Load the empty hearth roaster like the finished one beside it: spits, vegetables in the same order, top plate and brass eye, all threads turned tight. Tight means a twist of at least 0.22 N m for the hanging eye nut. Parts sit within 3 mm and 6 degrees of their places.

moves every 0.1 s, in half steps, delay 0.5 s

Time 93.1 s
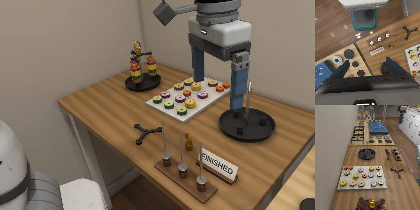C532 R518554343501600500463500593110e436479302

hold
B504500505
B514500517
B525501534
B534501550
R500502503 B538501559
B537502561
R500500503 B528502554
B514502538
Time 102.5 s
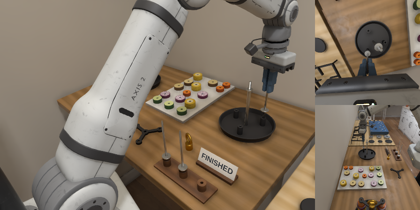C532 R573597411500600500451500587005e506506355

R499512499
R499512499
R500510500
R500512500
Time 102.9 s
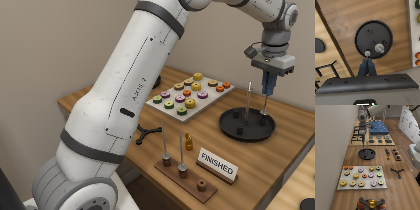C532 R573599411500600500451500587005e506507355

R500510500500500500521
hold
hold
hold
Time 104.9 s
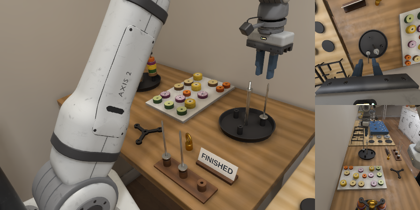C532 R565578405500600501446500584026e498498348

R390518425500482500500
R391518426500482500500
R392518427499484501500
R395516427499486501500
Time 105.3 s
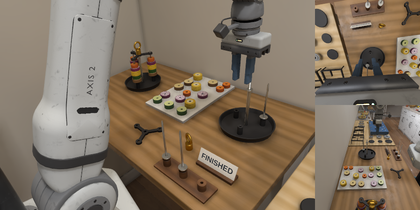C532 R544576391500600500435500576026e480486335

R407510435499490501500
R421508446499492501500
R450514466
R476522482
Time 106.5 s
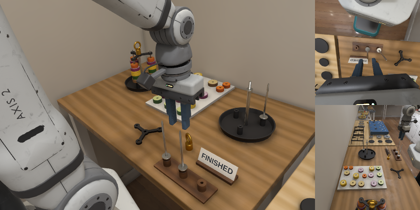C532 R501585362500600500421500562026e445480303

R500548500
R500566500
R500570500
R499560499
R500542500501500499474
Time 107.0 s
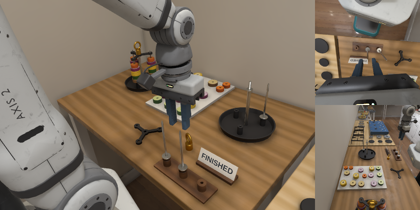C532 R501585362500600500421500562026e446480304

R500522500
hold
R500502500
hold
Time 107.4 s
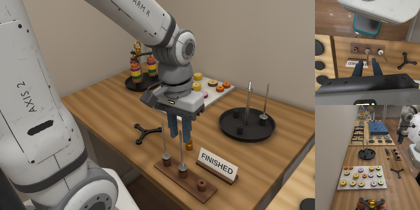C532 R501597362500600500421500562026e452479310

R500500500
hold
hold
hold
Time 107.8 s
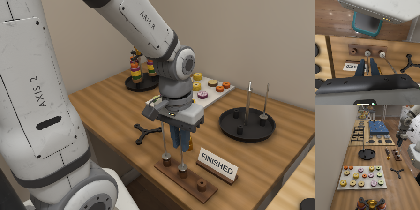C532 R501603362501600500421500562011e455479314

R500482500
R501460501
R504442504
R512438514500498500500
R532446539499496501500
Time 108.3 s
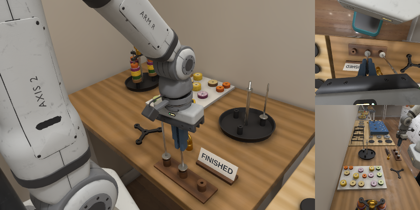C532 R501603362501600500421500562005e455479314

R554460565499494501500
R571470585500492500500
R577472593501488499500
R577472593501488499500
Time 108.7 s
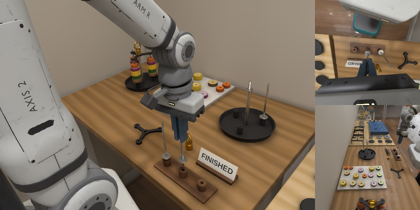C532 R502595362501600501421500562005e451479309

R578476595500488500500
R575492592500488500500
R573506589501488499500
R574514590501488499500
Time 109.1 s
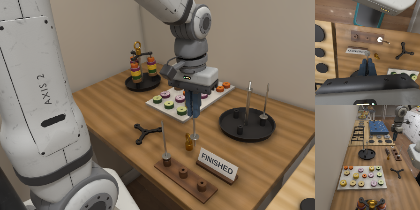C532 R513586376500600500418500558005e457479316

R580514593501488499500
R583514596501488499500
R578514595501488499500
R568514585501492499500
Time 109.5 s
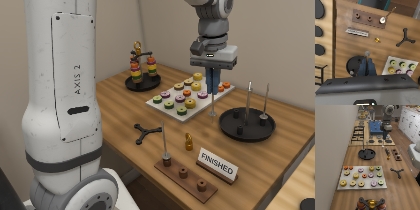C532 R529583395500600499414500550005e471483331

R557516568501494499500
R536520543
R517524519
R506518506
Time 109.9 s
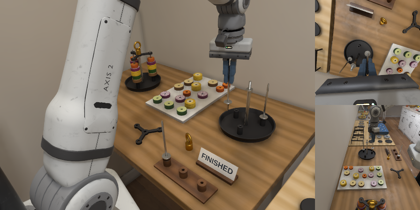C532 R545586414500600500410500543005e485492347

hold
hold
R499498499
hold
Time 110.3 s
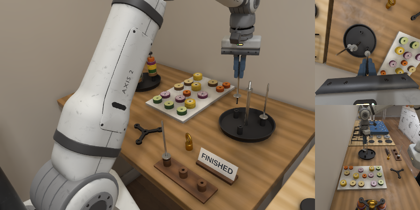C532 R555590426501600500408501539005e495502359

hold
hold
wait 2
R499502499
R497504497
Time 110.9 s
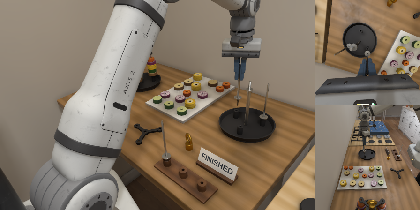C532 R555591427501600500408501539005e496503360

R497508494
R497508494
R497510494
R497508494
R497510497
R499510499
R499512499
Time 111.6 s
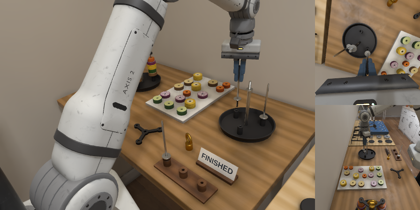C532 R555593426501600500408501539005e496503360

R500510500
R500510500
R500510500
R500512500
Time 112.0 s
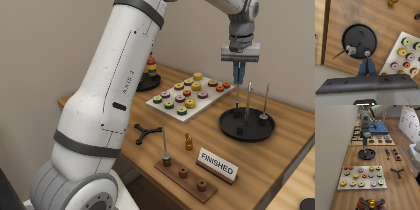C532 R554595425501600500408501539005e496503360

R500510500
R500510500
R500510500
R499512499
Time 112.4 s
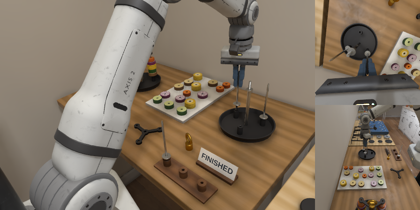C532 R554597425501600500408501539005e497504360

R499512499
R500510500
R500510500
R500508500500500500521
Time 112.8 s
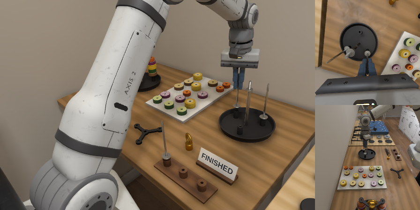C532 R555600425501600500408501539005e497504361

R500506500
hold
hold
hold
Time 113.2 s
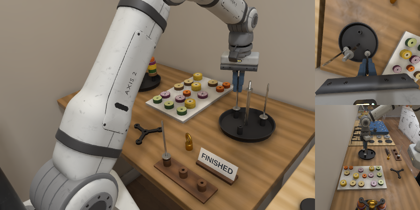C532 R554602425501600500408501539005e497505361

hold
hold
hold
hold
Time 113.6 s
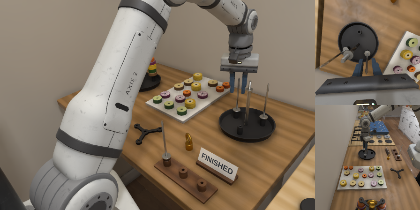C532 R555603425501600500408501539026e498505362

hold
R500480500
R500456500
R500432500
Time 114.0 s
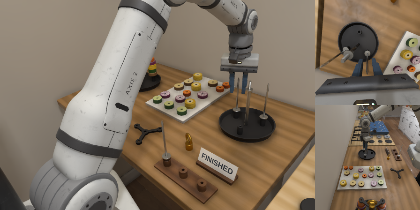C532 R555603425501600500408501539026e498505362

R499422499
R489430492
R471446478
R442468453
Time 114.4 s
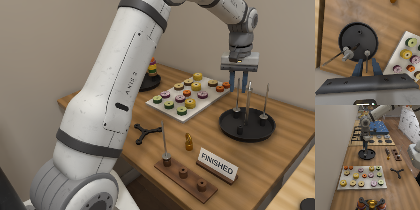C532 R555599425501600500408501539026e497504361

R419482434
R402490420
R396492417
R395494416
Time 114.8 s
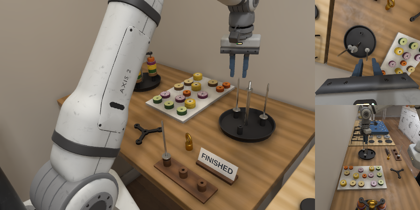C532 R553587424501600501408501539026e494501358

R395494416
R395496416
R395496416
R396496417500500503500
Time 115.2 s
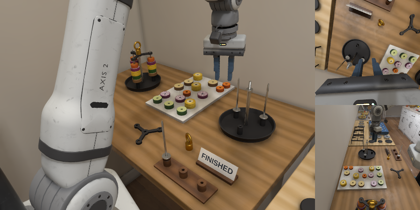C532 R536583411501600501408501539026e482490346

R399498417
R409500427
R425504439
R451514461
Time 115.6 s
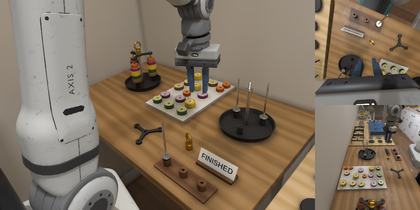C532 R515582394502600501408501539026e466482329

R474522481
R491518495
hold
hold
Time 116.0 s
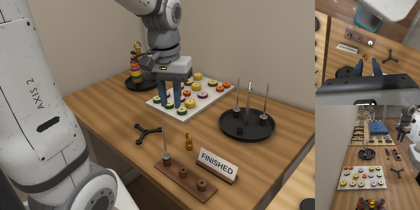C532 R495582378501600501408500539026e452479310

hold
hold
hold
hold
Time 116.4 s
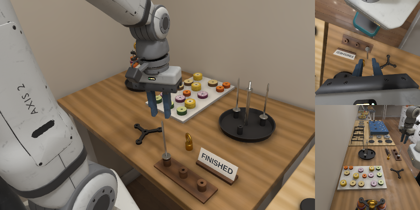C532 R490585374500600501408500539026e449479304

R500524500
R500548500
R500568500
R500570500
R500560500
R500542500500500500474
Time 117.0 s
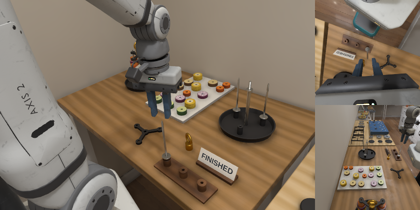C532 R490585374500600501408500539026e449479304

R500522500
hold
hold
R500500500
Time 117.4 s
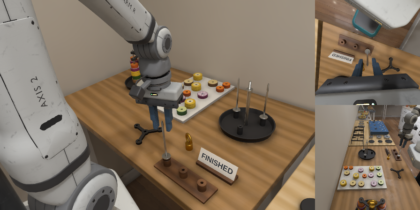C532 R490599374500600501408500539026e455479314

hold
hold
hold
hold
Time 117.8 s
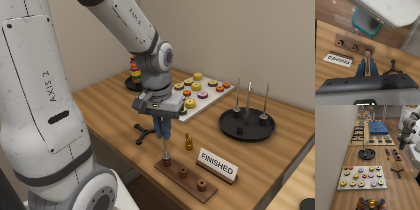C532 R490603374500600501408500539008e456479317

R500480500
R501458501
R507438504
R521434509
R553442526
R587456542
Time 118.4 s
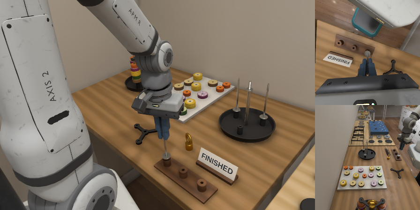C532 R490603374500600501408500539005e456479316

R609466554
R617466557
R611466554
R606470552
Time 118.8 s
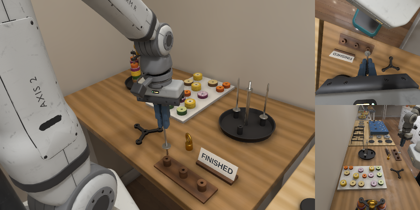C532 R492593375500600501408500539005e452479310

R589480543
R576492537
R577512538
R589530543
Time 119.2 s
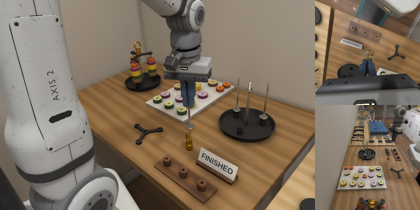C532 R515583386500600501408499539005e464481324

R591542546
R581542539
R551538524
R524532512
